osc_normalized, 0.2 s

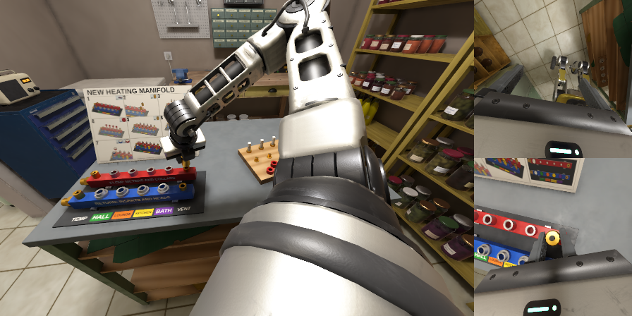R 427 -357 103, 45 -25 -86, -50 -87 0, 26. L 305 264 318, 0 0 -100, 0 -100 0, 110. Base. Head -62 38. Camera 81 -76 428, 37 -69 -62, -88 -47 0

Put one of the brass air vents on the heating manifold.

[0.018, -0.004, -0.025, 0.000, 0.000, 0.000, 0.63, 0.000, 0.000, 0.000, 0.000, 0.000, 0.000, -1.00, 0.000, 0.000, 0.000, 0.000, 0.000]
